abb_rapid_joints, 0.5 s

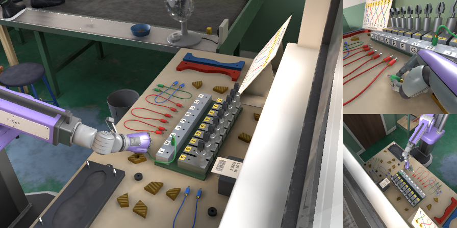R joints -11 72 26 63 -50 -32, 573 277 10, -23 66 -71, 91 40 7, 0, tips 20 36 120, 17 61 122, 6 35 83, -8 30 75, -17 32 67. Torso joints 590. Base. Camera 1142 -647 962, -34 71 -61, 92 40 -4
MoveAbsJ [-10.7,72.1,25.9,63.2,-50.4,-32.5], vmax, fine, tool0;
g_MoveTo 0.0;
Set_thumb [20.1,36.4,120.4];
Set_index [16.7,60.7,122.0];
Set_middle [6.0,35.0,82.8];
Set_ring [-8.2,30.5,75.0];
Set_little [-17.2,31.7,67.1];
Set_torso [590.2];
Set_base [0.0,0.0,0.0];

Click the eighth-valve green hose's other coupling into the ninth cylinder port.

MoveAbsJ [-7.8,75.3,35.2,69.8,-53.9,-35.2], vmax, fine, tool0;
Set_thumb [16.4,45.3,118.4];
Set_index [18.2,49.9,118.7];
Set_middle [6.9,32.4,75.4];
Set_ring [-8.0,28.6,68.0];
Set_little [-15.8,30.7,59.3];
Set_base [0.1,0.0,0.0];
